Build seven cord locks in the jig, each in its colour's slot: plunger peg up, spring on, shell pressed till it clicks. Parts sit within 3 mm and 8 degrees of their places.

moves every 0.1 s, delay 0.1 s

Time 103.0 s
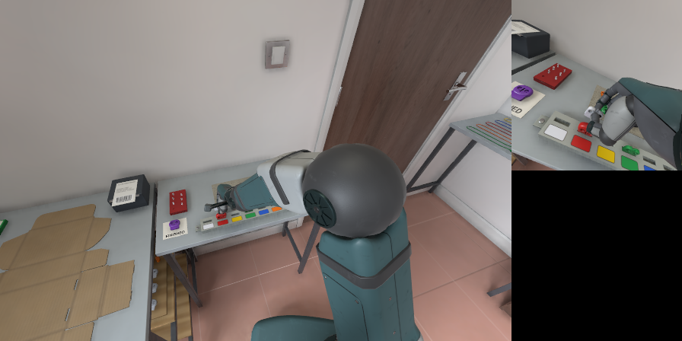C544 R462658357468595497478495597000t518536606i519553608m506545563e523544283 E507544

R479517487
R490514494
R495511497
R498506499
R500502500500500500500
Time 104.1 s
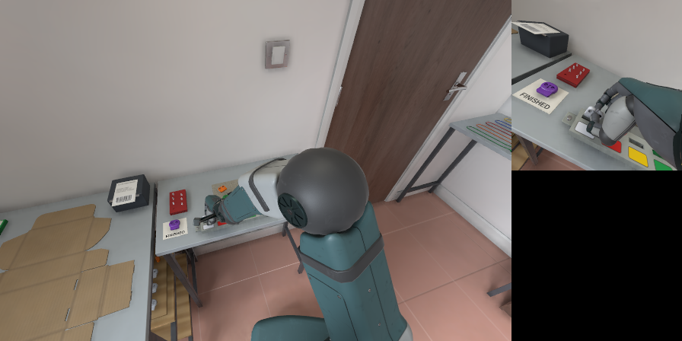C544 R454664353466594496474495596000t518536606i519553608m506545563e516548285 E507544

R517492536501504497500
R523496545501505496500
R526499550502505496500
R527500552502505496500
R528503553502504496500
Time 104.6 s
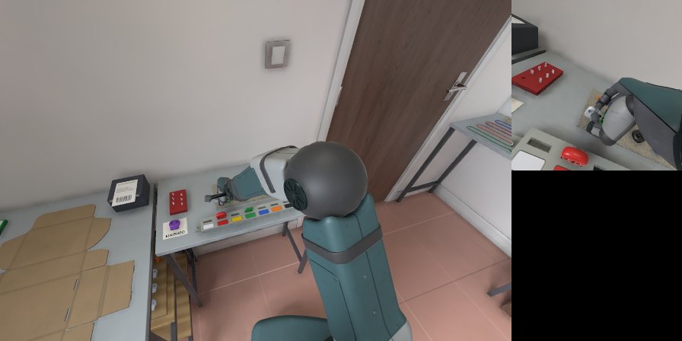C544 R464661374471596500481494598000t518536606i519553608m506545563e519550291 E507544

R527507552502504496500
R524512545502503497500
R520515536502502497500
R513516522
R507515510
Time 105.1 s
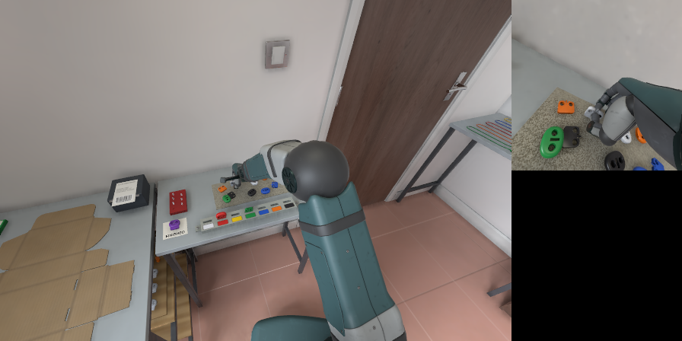C544 R475666397478597504486493599000t518536606i519553608m506545563e521559305 E507544

R503510503
hold
hold
hold
Rt500503499i500497498
R500500500500500500500t500500501i500499500
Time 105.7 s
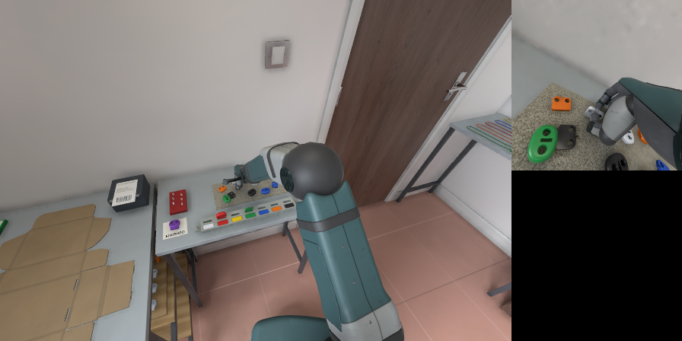C544 R476670399478597505486492599000t518536606i519553608m506545563e520562308 E507544

Rt500498500i500502500
Rt500495500i500504500
Rt500493500i499510500m500499503
Ri499509500m500499506
Rt501500500i499505500
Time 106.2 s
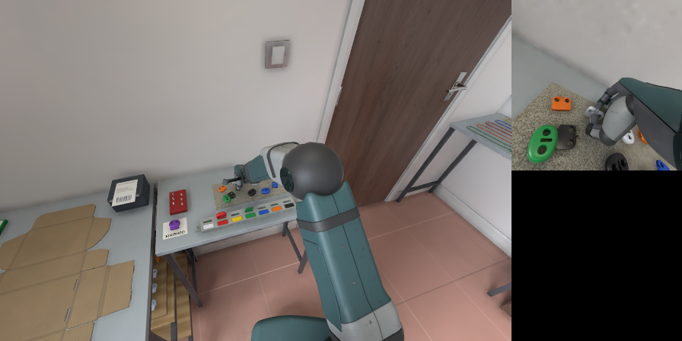C544 R476670398478597505486492599004t517532606i519557608m506545564e520562308 E507544

Rt500502500m500500506
Rt500503500m500500505
Rm500500505
Rm500500502
Rm500500501
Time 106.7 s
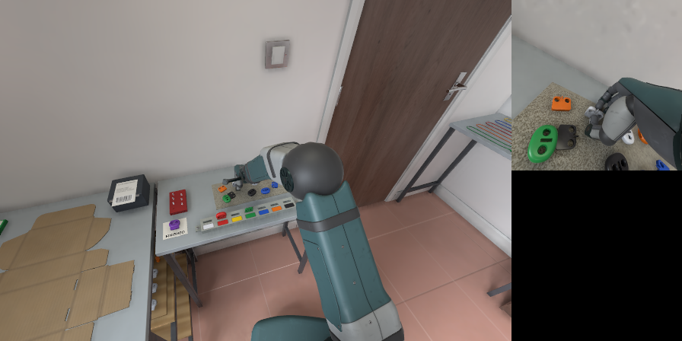C544 R476670398478597505486492599006t518532607i518562608m506544574e520562308 E507544

Rm500500501
R500500500498498497500
R498499499495493492500
R497499498494492491500
hold
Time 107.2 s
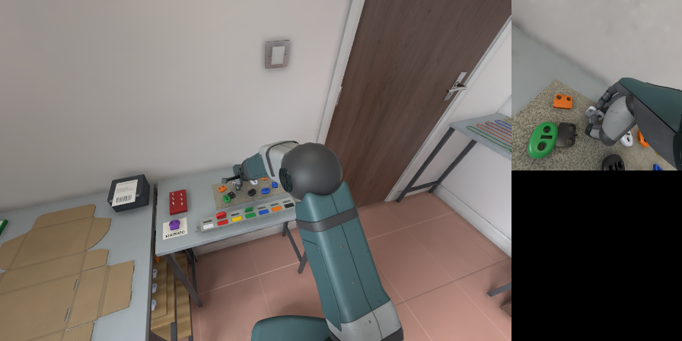C544 R476670398485599499480498598005t518532607i518562608m507544574e520563308 E507544

hold
hold
Rt500504500i500495500
hold
Rt500504500i501495500
Ri501494500
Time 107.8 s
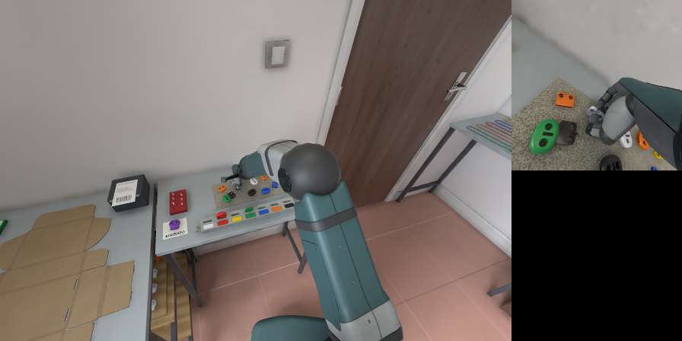C544 R476670398487599497478500597001t518535607i518559608m507544574e519563308 E507544

Ri501495500
Rt500501500i501495500
Rt500499499i500499499
Rt500501498i500498498m500500497
R500500500500502501500
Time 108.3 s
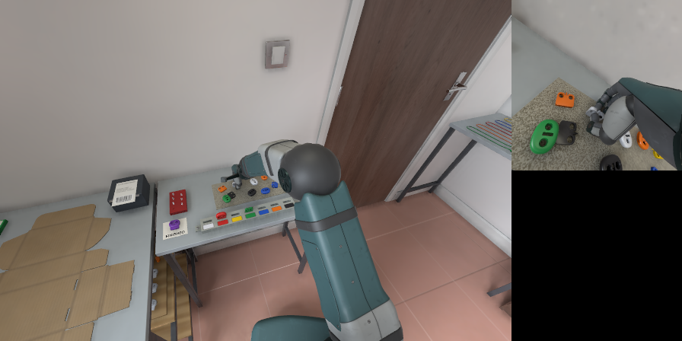C544 R476670398487599497478500597000t518536607i519554609m507544574e519563308 E507544

R500500500499510508500t500504499i500496499m500500497
R501501500498518515500t501503499m500500497
R501501500499522519500m500500497
R501501499500521519500m500500497
R501501499500513513500i501497498m500500497
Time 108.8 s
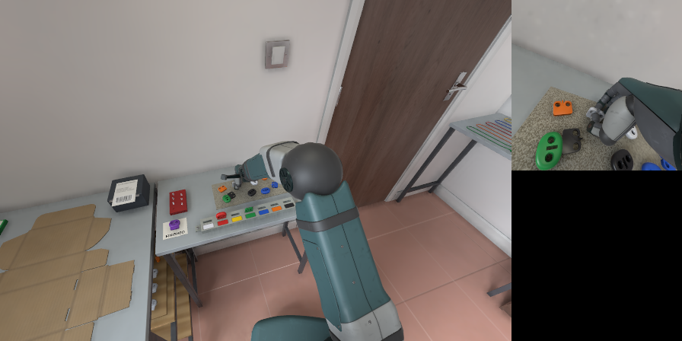C544 R475670398469595500500499600000t518536606i519553609m507544570e520563308 E507544

hold
hold
R500500500500500500500
Rt500504499m500500499
Rt500505498i500495497m500501498
